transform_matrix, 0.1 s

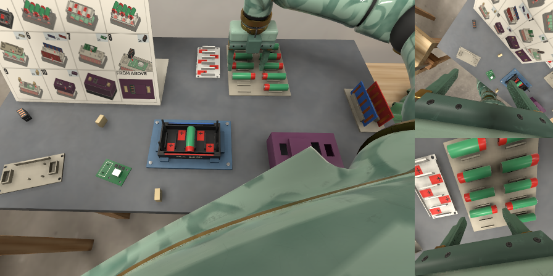R 466 -349 55, 0 -1 -100, -48 -88 1, 80. L 492 174 319, 0 0 -100, 0 -100 0, 110. Base. Head -29 62. Camera 116 -31 472, 41 -23 -88, -48 -88 0
right matrix: 0.877 -0.480 -0.003 0.466 -0.480 -0.877 -0.008 -0.349 0.001 0.008 -1.000 0.055; gripper: 0.080
left matrix: 1.000 0.001 -0.001 0.492 0.001 -1.000 0.000 0.174 -0.001 0.000 -1.000 0.319; gripper: 0.110
base: 0.000 0.000 0.000
head: -0.501 1.083

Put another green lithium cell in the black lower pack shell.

right matrix: 0.877 -0.480 0.000 0.465 -0.480 -0.877 0.000 -0.349 0.000 0.000 -1.000 0.044
left matrix: 1.000 0.001 0.000 0.492 0.001 -1.000 0.000 0.174 0.000 0.000 -1.000 0.318
base: 0.000 0.000 0.001
